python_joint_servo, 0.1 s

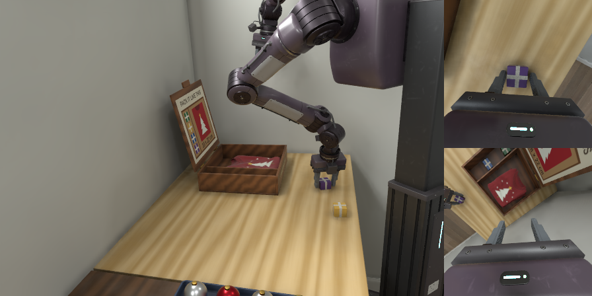R joints 117 2 -112 69 -70 29 -126, 574 42 421, 12 13 -98, 95 26 15, 56. L joints 54 19 -122 104 -38 -55 135, 250 13 19, 25 -11 -96, -41 -91 0, 52. Torso joints 849. Base. Camera -635 876 604, 84 -43 -33, -48 -88 -8
right.servo_j([2.039, 0.033, -1.957, 1.199, -1.213, 0.504, -2.200])
right.gripper.move(0.056)
left.servo_j([0.946, 0.330, -2.121, 1.809, -0.664, -0.964, 2.349])
left.gripper.move(0.052)
torso.move(0.849)
base.move(0.000, 0.000, 0.000)

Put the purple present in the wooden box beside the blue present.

left.servo_j([0.948, 0.331, -2.122, 1.807, -0.661, -0.959, 2.346])
left.gripper.move(0.049)
